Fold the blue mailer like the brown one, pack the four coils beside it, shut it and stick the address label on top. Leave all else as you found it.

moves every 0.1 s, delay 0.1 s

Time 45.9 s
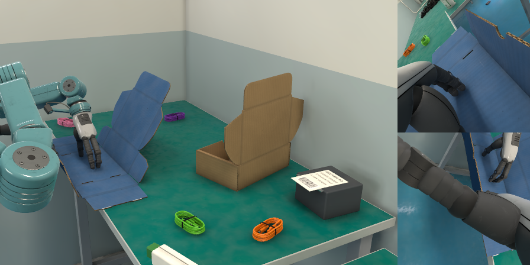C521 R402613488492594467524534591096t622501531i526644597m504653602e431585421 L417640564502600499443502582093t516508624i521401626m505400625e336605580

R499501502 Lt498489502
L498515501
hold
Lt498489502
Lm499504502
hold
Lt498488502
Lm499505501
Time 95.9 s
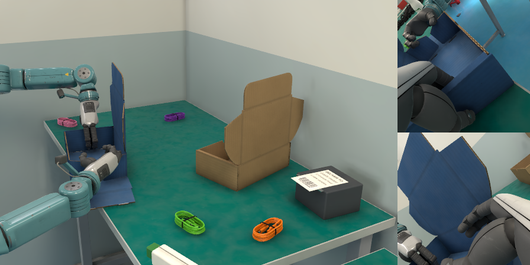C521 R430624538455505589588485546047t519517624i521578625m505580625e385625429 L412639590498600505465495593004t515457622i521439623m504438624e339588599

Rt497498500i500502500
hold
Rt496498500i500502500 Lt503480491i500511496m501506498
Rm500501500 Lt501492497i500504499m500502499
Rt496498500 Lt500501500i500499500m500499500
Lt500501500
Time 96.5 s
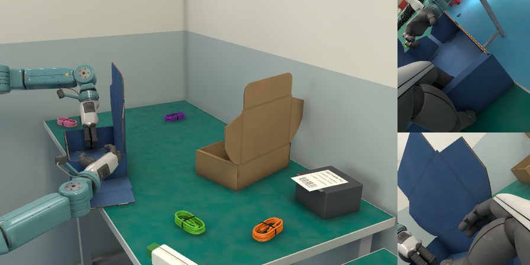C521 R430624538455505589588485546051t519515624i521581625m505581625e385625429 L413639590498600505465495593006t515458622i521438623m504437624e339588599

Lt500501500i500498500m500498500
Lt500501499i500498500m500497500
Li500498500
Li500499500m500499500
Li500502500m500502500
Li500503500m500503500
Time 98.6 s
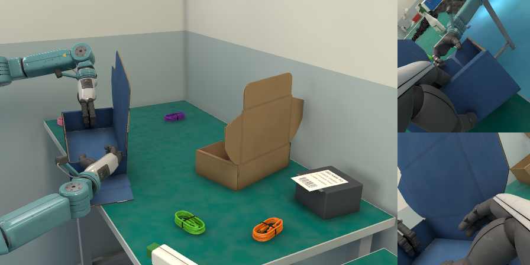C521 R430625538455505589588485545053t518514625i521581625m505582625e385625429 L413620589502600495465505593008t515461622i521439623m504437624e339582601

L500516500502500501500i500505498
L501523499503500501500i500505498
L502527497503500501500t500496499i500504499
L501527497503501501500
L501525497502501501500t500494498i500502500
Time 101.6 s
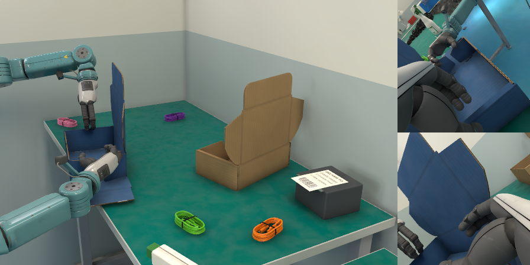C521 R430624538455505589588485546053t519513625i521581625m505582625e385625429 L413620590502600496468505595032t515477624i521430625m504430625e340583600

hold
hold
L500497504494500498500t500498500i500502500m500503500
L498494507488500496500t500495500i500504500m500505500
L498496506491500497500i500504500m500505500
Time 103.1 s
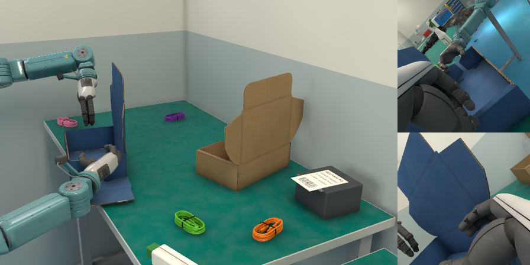C521 R430624538455505589588485546053t519513625i521581625m505582625e385625429 L412620591505598483468518593006t515466624i521444625m504447626e340583600

L500510500t500496501i500505500
L500510500t500496500
L500513501t500495500
L500515502m500499501
L500517502t501491497i499506498m500501500
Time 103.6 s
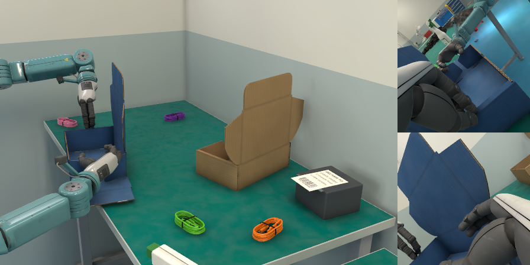C521 R430624537455505589588485546053t519513625i521581625m505582625e385625429 L413622591507598482469519593000t515461625i521450625m504451624e340584600

Lt503479491i498514494m501505498
Lt502485494i499510496m500503500
Lt502490497i500508497
Lt502489496i501509496
L499515502t502488496i499510496
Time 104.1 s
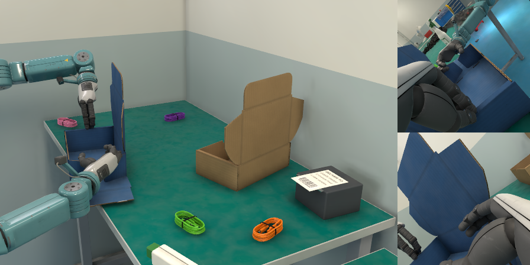C521 R430624537455505589588485546053t519513625i521581625m505582625e385625429 L413622591507598482469519593000t515458624i521450626m504454623e340585600

Lt502487495i499511496
Lt502486494m500501500
Lt502485494i499512495
Lt502484494i499512495
Re494503504 Lt502483493i499513494
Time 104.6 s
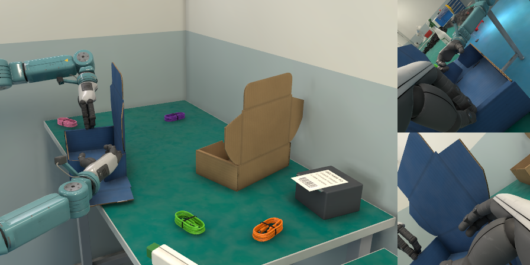C521 R430624537455505589588485546053t519513625i521581625m505582625e385625429 L413623591507598482469519593000t515458624i521450626m504455622e340585600

R501501500499500500500m499500501e493504504 L499511501
R502490498495501499500t496494500i500505501m499505501e505499489 L500495497503498503500t501491496i498506497m500496501
R503479494491503497500t496484501i500515502m499514501e520491474 L501479491504496505500t500506500i497494500m499486503
R502478490488505496500t499480500i500517501m500520500e528483467 L505478480505492505500t500516501i498484501m500484502
R501486488486506496500t500484498m500516499e523483472 L509491472507487506500t500517501i500485500
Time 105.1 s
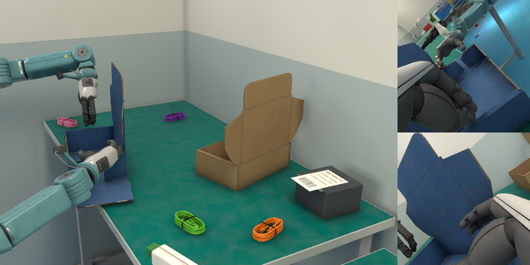C521 R431619536458515589589487544074t515502626i521592627m504591626e388625425 L414617589503599486463514592000t515458623i522447625m504447624e339583601

R502493489485506496500i500508498e512491483 L510507470506484507500t500512501i499488500m501489501
R503497490484506495500e501499493 L510515473504483507500
R504499489484507495500i500503499m500501500e497502499 L508523479499483505500
R503501490484507495500t500499500 L506531485495483504500
R503503492483506495500 L504535490493482503500
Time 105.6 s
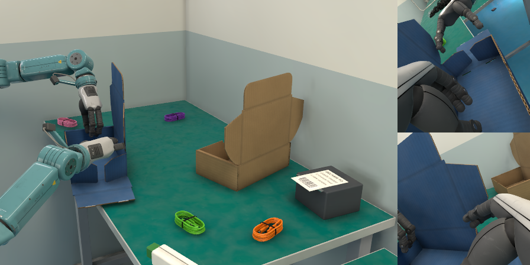C521 R432617530470542586593490537096t515491624i521603625m504603625e393621417 L418624575494600492437503578026t515473624i521433626m504433625e338584601

R503506494483505495500 L504535490493483502500
R502510495483504495500 L502531494495489501500
R500514498483503495500 L501525498
R499517500482502495500 L500519500
R499519502482502495500 L500515500500500500500
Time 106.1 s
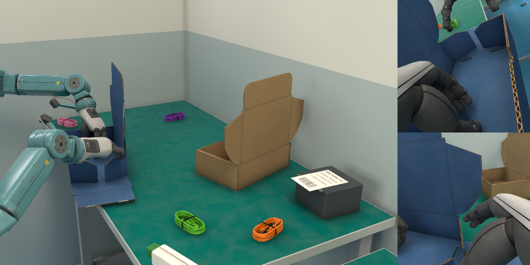C521 R434624527483572568594492532096t515490624i521603625m504604625e395618421 L419639572494598482423507563026t516474624i521433626m504433626e335591599

R498517507484501496500 L499513499
R497513514487501497500
R495508522490500498500 Lt498501501
R492504527492500499500e503489530 L499512499m499500500
R490502531495500499500e506484528
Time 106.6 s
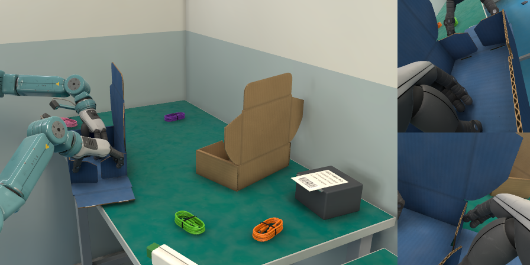C521 R431630534488586550595494532096t513490624i521603625m504604625e397614434 L419639572494598483423506563026t516474624i521433626m504433625e335591599

R489502535e507481525
R488501535t506500500i501500500e506481524
R490500530t505498500e504483521 Lt497500501
R494500521t504498500i501501500e503487515
R497501514e502490509 Lm501500500
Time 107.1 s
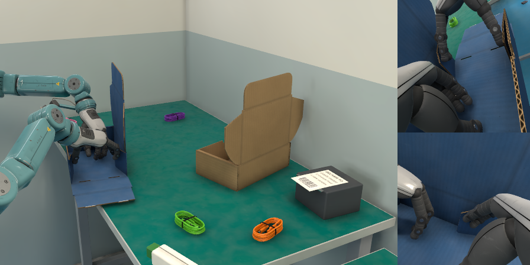C521 R426631548489587549595494532095t515493624i521603625m504603625e400605445 L420639572494598483423506563026t516473625i521433626m504433625e335591599

R499501507t503496499 L499513499
R500498502 Lt496501500
R502482492497499499500t502495498m501500500e515483494
R505464483494497498500t501494498e529462487
R503463476492492496500t500494498e532455480
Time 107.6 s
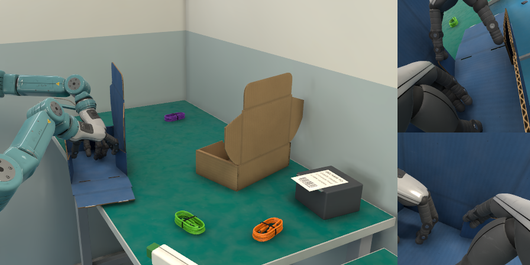C521 R426625548490588546594494533096t517492624i522603625m504603625e402601445 L419639572494598483423506563026t516473625i521433626m505433625e335591599

R499475474491487494500m500501500e525464476 Lt495501500
R496486475491484494500t498501501e517477475
R496491477492483494500e512485477
R495493479493482494500e509488477 Lt495501500
R494494479493482494500
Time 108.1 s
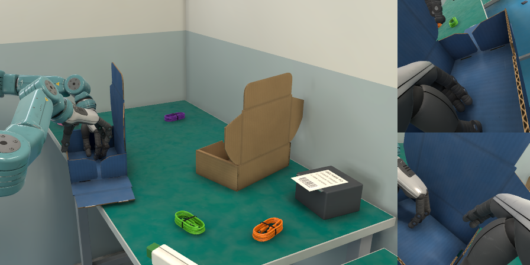C521 R424614533491595529580489560096t516489623i522603625m504604625e415584431 L419639572494598483423506563026t516473624i521433626m505433625e335591599

R494494479493482494500
R495495480493483494500t500501500
R497497487496489496500
hold
hold
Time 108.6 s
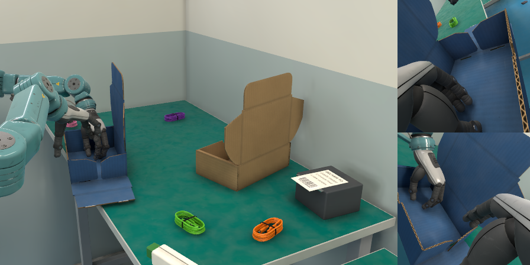C521 R421612524494598519563489577096t516491624i522603625m504604625e417580423 L419639572494598483423506563026t515474624i521433626m505433625e335591599

Lt495501501
Lm499500500
hold
R502501502
R503502502
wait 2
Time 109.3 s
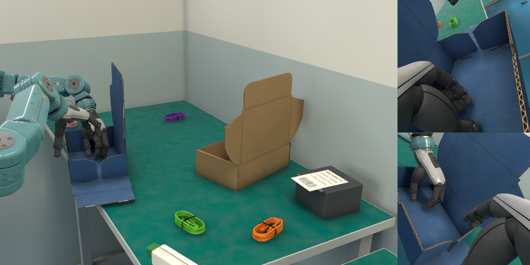C521 R421612524493598519563489577096t516491624i522603625m504604625e417580424 L419639572494598483423506563026t515473625i521433626m504433625e335591599

hold
Re499504502 Lt494502500
R501501502e495518504
Re490531508
Re487535510
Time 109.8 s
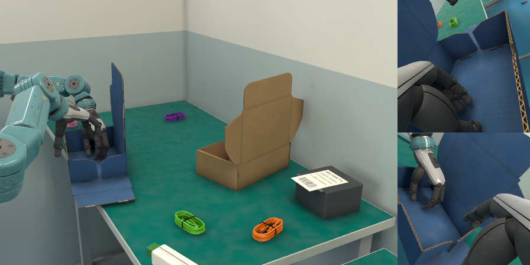C521 R421612524493598519563489577096t516491624i522603625m504604625e415587425 L419639571494598483423506563026t515474624i521433626m504433625e335591599

Re484535512
Re482533514
Re480531515
R502502501e483524514
Re490513508
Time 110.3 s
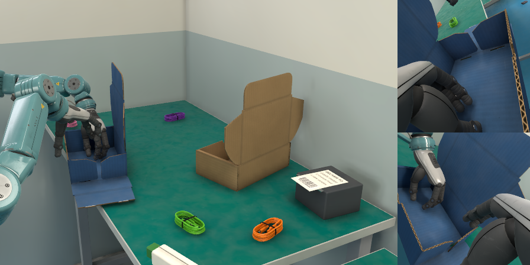C521 R421612524493598519563489577096t516491624i522603625m504604625e406603432 L419639571494598483423506563026t515474624i521433626m504433625e335591599

hold
R501501501
hold
hold
R503501499 L501513499 B499501501
R506501496 L504513496 B498503502
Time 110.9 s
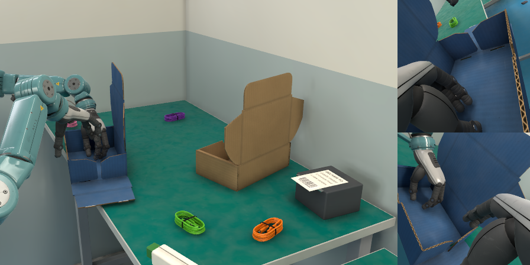C521 R421612524493598519563489577096t516491624i522603625m504604625e405604433 L419639571494598483423506563026t515474624i521433626m504433625e335591599

R508501493499501500500 L507513492 B496506503
R510501491 L511513489499502500500 B494508504
R512501489500501501500 L513513487t495501500 B493510506
R514501487500501501500 L514513486499502499500 B493511507
R514502487500502500500 L514513486499503499500 B493511507
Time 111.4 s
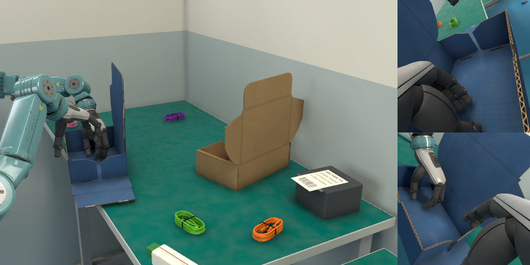C521 R421612524493598519563490577096t516491624i522603625m504604625e403604433 L419639571494598483422506563027t515474624i521433626m504433625e335593601

R513501488 L513513487t495501500 B493509506
R511501490500501500500 L511513489 B494508505
R508501493 L508513492 B496506503
R505502497 L504513496 B498503502
hold
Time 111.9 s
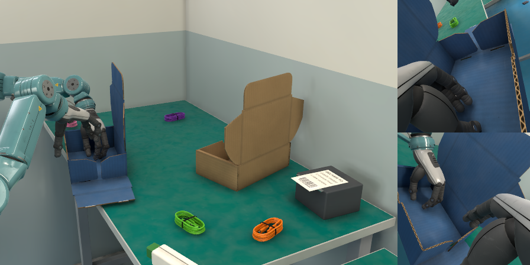C521 R421612524493598519563489577096t516491624i522603625m504604625e401604434 L419639572495598483422507562026t515473624i521433626m504433625e334594601

R502501500
hold
Lt495501501
hold
hold
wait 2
